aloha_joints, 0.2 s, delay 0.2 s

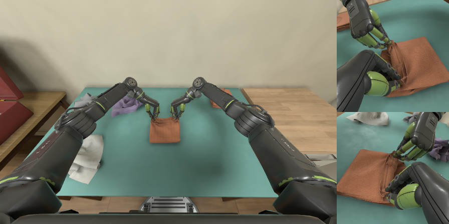R joints 69 17 -70 49 109 -82 -49, 521 -48 858, -41 6 -91, 14 99 0, 0, tips 14 40 125, 23 52 126, 4 52 125, -13 47 122, -28 49 109. L joints 67 21 -66 50 107 -85 -51, 520 88 857, -41 -6 -91, -15 99 0, 0, tips 16 -40 125, 23 -52 126, 4 -49 125, -13 -47 122, -28 -49 110. Torso joints 402. Base. Head 0 48. Camera 104 1 1369, 67 0 -74, 0 -100 0
[1.177, 0.364, -1.158, 0.881, 1.874, -1.476, -0.883, 0.00, 0.016, -0.040, 0.125, 0.023, -0.052, 0.126, 0.004, -0.049, 0.125, -0.013, -0.047, 0.122, -0.028, -0.049, 0.110, 1.205, 0.288, -1.215, 0.847, 1.906, -1.427, -0.857, 0.00, 0.014, 0.040, 0.125, 0.023, 0.052, 0.126, 0.004, 0.052, 0.125, -0.013, 0.047, 0.122, -0.028, 0.049, 0.109, 0.402, 0.000, 0.000, 0.000, 0.002, 0.836]

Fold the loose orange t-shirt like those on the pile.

[1.183, 0.311, -1.158, 0.761, 1.874, -1.502, -0.944, 0.00, 0.017, -0.061, 0.117, 0.020, -0.040, 0.121, 0.004, -0.043, 0.122, -0.013, -0.047, 0.122, -0.028, -0.049, 0.110, 1.209, 0.237, -1.214, 0.733, 1.906, -1.453, -0.921, 0.00, 0.017, 0.058, 0.117, 0.020, 0.041, 0.121, 0.004, 0.047, 0.123, -0.013, 0.047, 0.122, -0.028, 0.049, 0.109, 0.402, 0.000, 0.000, 0.000, 0.005, 0.835]
